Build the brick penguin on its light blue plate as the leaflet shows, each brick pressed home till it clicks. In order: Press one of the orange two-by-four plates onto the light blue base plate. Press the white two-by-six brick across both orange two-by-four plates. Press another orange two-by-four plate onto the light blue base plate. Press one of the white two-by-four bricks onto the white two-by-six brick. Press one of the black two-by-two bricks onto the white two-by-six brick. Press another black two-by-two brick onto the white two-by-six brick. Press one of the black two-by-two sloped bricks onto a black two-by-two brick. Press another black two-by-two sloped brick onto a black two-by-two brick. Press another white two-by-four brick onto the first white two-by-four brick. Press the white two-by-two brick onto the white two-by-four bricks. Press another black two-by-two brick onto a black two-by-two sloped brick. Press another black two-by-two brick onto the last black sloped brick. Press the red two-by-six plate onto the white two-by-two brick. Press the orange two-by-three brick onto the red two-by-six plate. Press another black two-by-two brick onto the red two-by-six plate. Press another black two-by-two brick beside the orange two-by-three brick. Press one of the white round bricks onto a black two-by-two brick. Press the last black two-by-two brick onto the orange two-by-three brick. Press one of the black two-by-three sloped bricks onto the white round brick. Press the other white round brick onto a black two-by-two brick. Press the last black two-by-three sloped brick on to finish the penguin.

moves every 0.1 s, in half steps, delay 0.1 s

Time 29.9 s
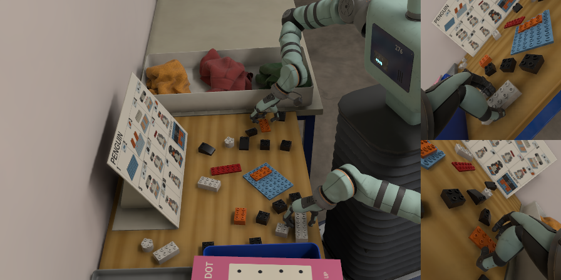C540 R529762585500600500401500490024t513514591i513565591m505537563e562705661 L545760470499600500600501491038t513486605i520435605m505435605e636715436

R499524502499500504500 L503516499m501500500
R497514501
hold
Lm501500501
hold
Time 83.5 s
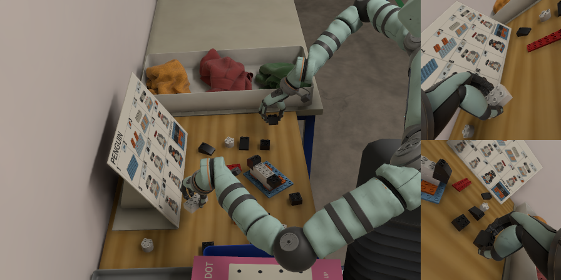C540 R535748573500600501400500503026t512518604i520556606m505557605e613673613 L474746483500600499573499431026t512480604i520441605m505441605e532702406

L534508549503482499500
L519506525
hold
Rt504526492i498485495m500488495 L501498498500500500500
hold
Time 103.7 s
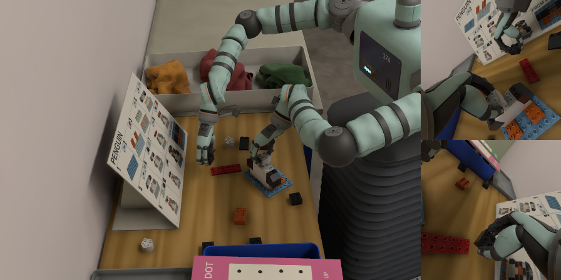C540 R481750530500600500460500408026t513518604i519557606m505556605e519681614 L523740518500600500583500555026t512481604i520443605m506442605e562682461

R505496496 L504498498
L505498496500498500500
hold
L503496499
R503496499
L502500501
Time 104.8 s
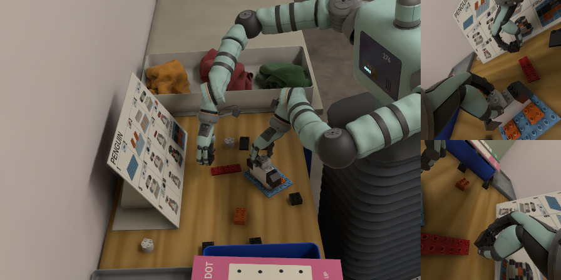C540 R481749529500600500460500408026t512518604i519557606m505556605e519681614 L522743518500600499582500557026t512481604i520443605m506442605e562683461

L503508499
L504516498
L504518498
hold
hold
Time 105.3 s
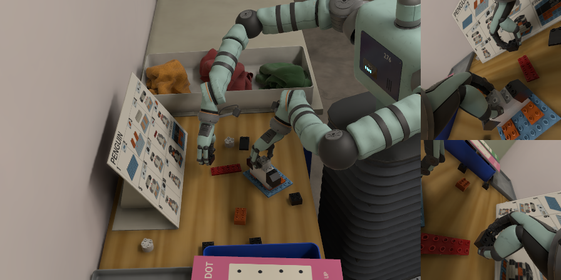C540 R481749529500600500460500408026t512518604i519557606m505556605e519681614 L522745518499600500582501557026t512481604i520443605m506443605e562685462

L503504499t502482495i499509498m499508497
L503496499t501494499i500503499m500503499
L503496499t500501500i500499500m500499500
Lt500501500i500499500
Lt500501500i500498500m500498500
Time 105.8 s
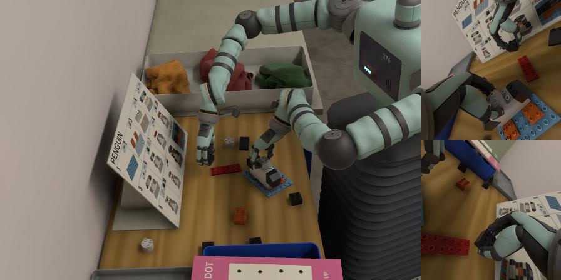C540 R481750529500600500460500408026t512518604i519557606m505556605e519681613 L522745518500600500582500557029t512483604i521442605m506442605e562684462

R506492499 L504492498t500502500i500498500m500498500
R516476498500508500500 L502470497500504500500t500505500i500493500m500494500
R529460496500518500500 L501446488500510500500t500510500i500488500m500489500
R552454494500526500500 L496438459502518501500t501510500i499488500m500488500
R574456490501530498500 L493442428502526501500
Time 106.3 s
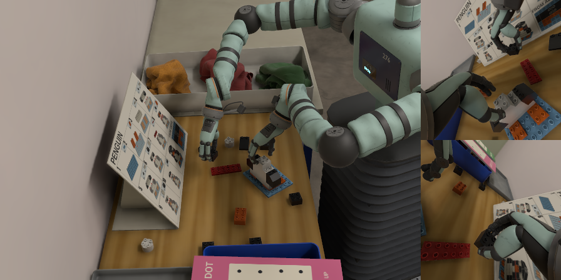C540 R484745529500600500454500411026t512518604i519557606m505556605e519678615 L522739517500600500584500554040t512488604i521435605m506435605e562680459

R584462486501532498500 L490460407500528500500t500503500
R585468487500534500500 L488476396500526500500t500501500
R587478488500534500500 L486488395500524500500
R587488488501532498500e492502468 L487496397498522499500
R575500492501528498500 L487502397498520499500
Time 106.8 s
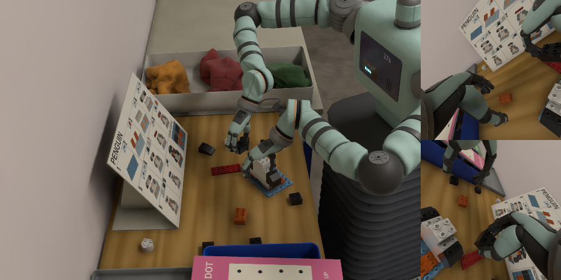C540 R506736526499600500430499429026t512518604i519557606m505556605e519675616 L519729492500600501595500531055t513495604i520427605m506427605e578677434

R554508495500522500500 L486512399499518502500
R531508497 L488530403499516502500
L490544411500514500500
L491564431500512500500
L493580450500508500500
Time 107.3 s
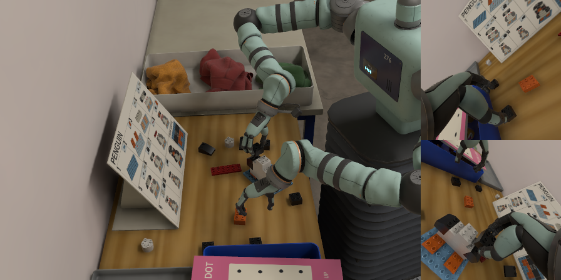C540 R518737525499600500419500441026t512518604i519557606m505556605e518678609 L514738462500600500599500514055t513495604i520427605m506427605e595678421

L497576472499506502500
L501560491499504502500
L503532499
L502508501
hold
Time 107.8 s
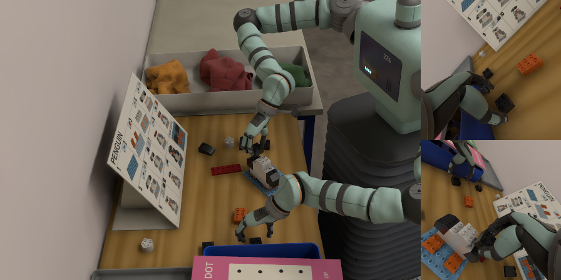C540 R518737525500600500419500441026t512518604i519557606m505556605e518678609 L514754456500600500600500510055t513495604i520427605m506427605e598688422

hold
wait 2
R501498503500502500500 L501496503
L501496506
hold
hold
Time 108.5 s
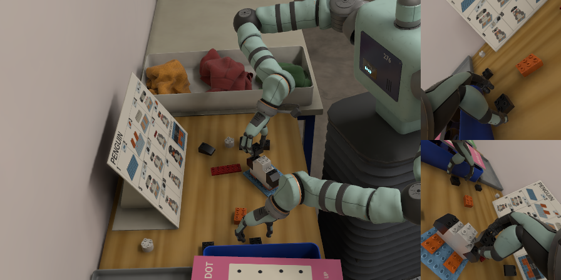C540 R518738525500600500419500442026t512518604i519557606m505556605e518678609 L513754457500600500600500510055t513495604i520427605m506427605e598688422

hold
R504518501 L502518501t500495500i500505500m500505500e494506506
R504534501500502500500 L501538498
R503528499 L501536498t500495500m500505500
R503514499 L502522501t500495500i500505500m500505500
R504506501 L503510502t500496500i500505500m500505500
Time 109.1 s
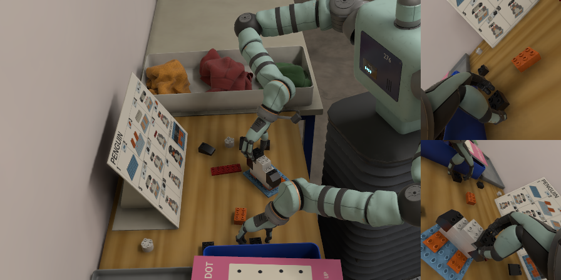C540 R518743525500600501418500442026t512518604i519557606m505556605e518682609 L513760457500600500600500510046t513491605i520432605m506432605e597691423

R503506502 Lt500496500i500505500m500505500
R503512502 Lt500496500i500505500m500505500
R503520502 Lt500496500i500505500m500505500
R502516501 Lt500496500i500505500m500505500
Lt500496500i500505500m500505500
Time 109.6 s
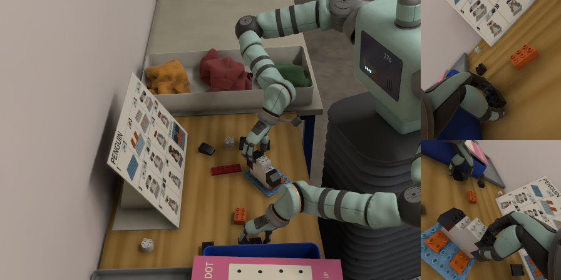C540 R518745524499600500418500442026t512518604i519556605m505556605e519684608 L514762457500600500600500510035t513486605i520438605m506438605e597692424

Lt500496500i500505500m500505500
Lt500499500i500501500m499500500
Lt501490498i500504499m500503499
Lt501480495i499508498m499507497
Lt502474492i499511496m500511495
Lt502476493
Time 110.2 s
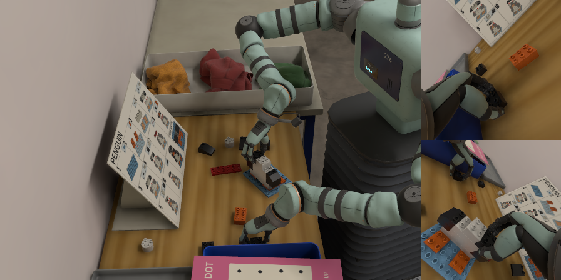C540 R518745524499600500418499442026t512518604i519556605m505556605e519684608 L514762457500600500600500510028t513483605i520442606m505442605e597692424

L498498499t502476493i498514496m500512496
Lm499512496
Lt502475492i498513497
hold
hold
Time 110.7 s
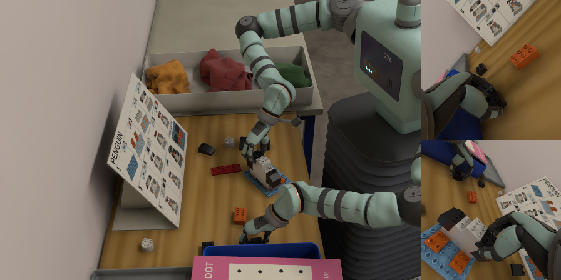C540 R518745524499600500418499442026t512518604i519556605m505556605e519684608 L513762456500600500599500510026t513482604i519443605m506443605e597692424

R503504502t501514497i500494498m500494498
R503498502t501500500i500499500m500499500
R502498501t500499500i500501500m500501500
Rt500498500i500501500m500501500
R503498502t500499500i500502500m500502500
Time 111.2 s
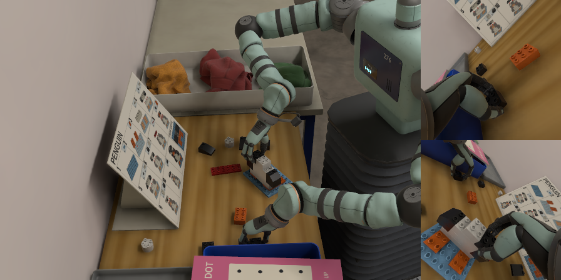C540 R518745524500600500418500442029t512515604i519557605m505557605e519683608 L513762456500600500600500510026t513481604i519443605m505443605e597692424

R503494502t500498500i500503500m500503500
R502480501t500495500i500508500m500508500
R502464501t500497500
R502458501t501499500
R502460501
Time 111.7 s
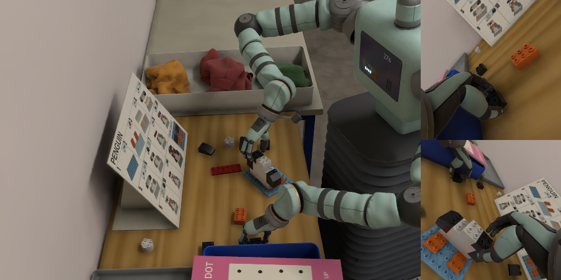C540 R518741524500600500418500442040t512512604i519564605m505564605e518681609 L513762456500600500600500510026t513481604i519443605m505443605e597692424

R502474501t501501500
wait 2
Ri501500500
hold
Rt500498501i500503501m500496499
Rt500491501i497511501m499486491
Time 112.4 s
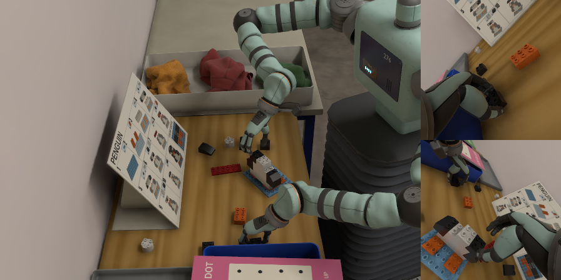C540 R518736524500600500418500442041t513513604i520566605m505566605e518677609 L513762456500600500600500510026t513481604i519443605m505443605e597692424

Rt500483500i496518500m499474476
Rt500480498i494517498m500475463
Rt500484498i495513497m501485467
Rm501495483
Rm501498494
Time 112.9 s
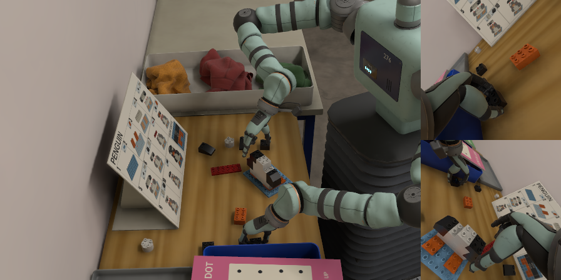C540 R518736524500600500418500442058t513491604i514587604m505537567e518678609 L513762456500600500600500510026t513481604i519443605m505443605e597692424

Rm500500497
hold
hold
R481502499498492499500t500508501i500492501 L503476507500494500500
R461510498498484499500t500511498i499485493e503498514 L506454516500488500500
R454522501500476500500t500514493i500483489 L511444541500480500500
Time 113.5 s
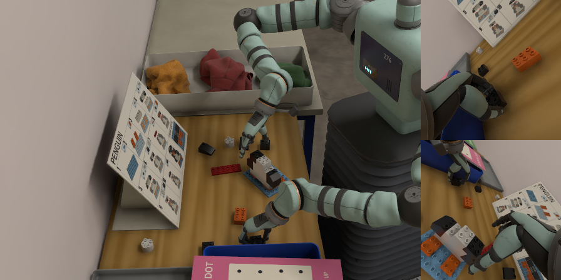C540 R515737524500600500421500439055t513493604i513584604m505537562e518678610 L513759457500600500599500513026t513481604i519443606m505443605e597691423

R456532504499468502500t500513487i500488487 L517444564500472500500
R463534509500466500500t500510488i500498494 L521446577500470500500
R469532511500464500500t500504494i500497497 L522452582500470500500
R473528511500464500500t500503497i500498499 L523456585500474500500e446500538
R478524512500464500500t500502501i501496498 L523460588499478497500e440496547
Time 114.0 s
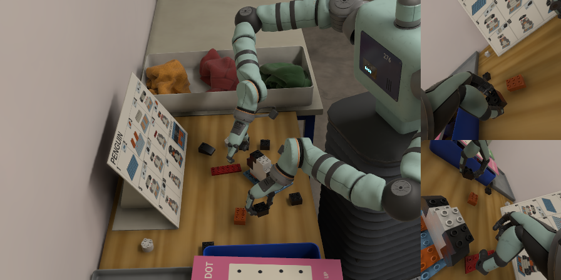C540 R504746525500600501443501418031t513509592i513569592m505537562e519679615 L518745476499600500592501538026t513481604i519443606m505443605e590691427

R482522512497466501500t500499500i500500499 L525464589499480497500e440500554
R483520511499466502500t500502500i501497500 L525468589500482500500e441498559
R485518512500464500500t500507499i501493499m500500497 L525474589500486500500
R485516512500464500500t500500499i500499500m501500500 L525478589500488500500
R486516510500466500500t500499499i499503500m500500501 L522492575500492500500
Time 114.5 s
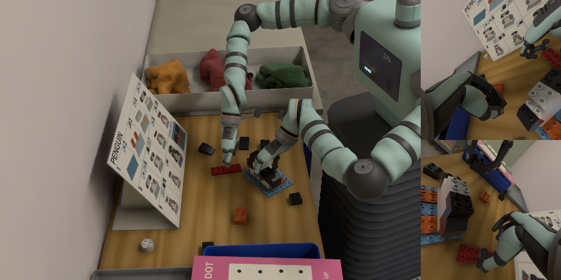C540 R499753528501600500474500403024t513513591i514563591m505537561e519676615 L525737501500600500585500553026t513481604i519443606m505443605e574690442

R488516511502464501500i499505501 L517502557500496500500
R491516511501464503500 L511502531
R493514510499466502500
R496510509498470499500
R498506506500476500500
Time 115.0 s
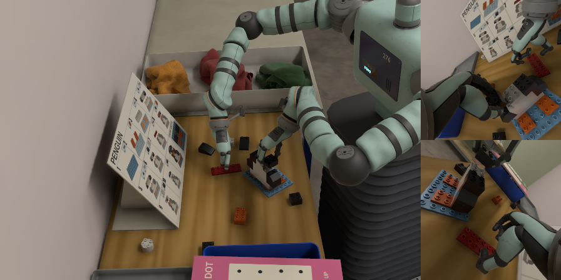C540 R495758532500600500506500400028t513511591i513567591m505537563e520683614 L527737511500600500583500556026t513481604i519443606m505443605e567689453

R501502503
R502498501500496500500
hold
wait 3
L504498498
R502496497 L506498499
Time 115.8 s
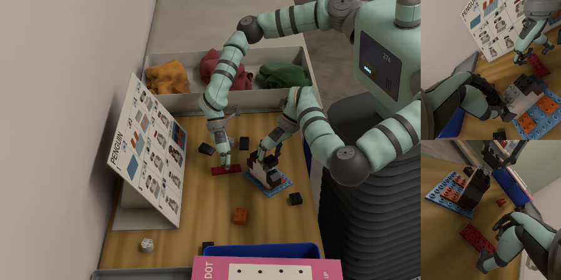C540 R494759532501600500515500401029t513511591i513567591m505537563e520686614 L527737511500600500583500556026t513481604i519443606m505443605e567689452

hold
R503498499 L503496499
hold
hold
R503518499e501510488 L502516501500498500500
R503536499 L502534501
